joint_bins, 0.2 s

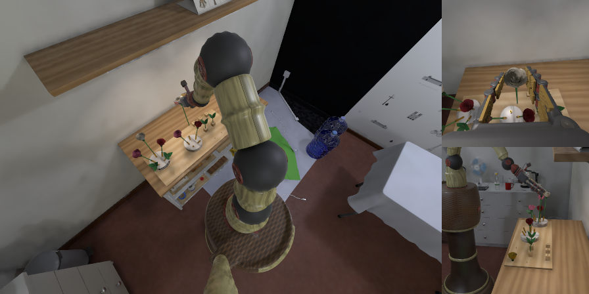R joints 20 11 38 98 137 24 27, 723 -172 395, 80 0 -61, 0 -100 1, 49. Torso joints 419. Base. Camera 26 145 1094, 37 -34 -87, -68 -74 0

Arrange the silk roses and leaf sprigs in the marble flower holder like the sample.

120 124 132 135 151 129 111 82 125 128 128 128
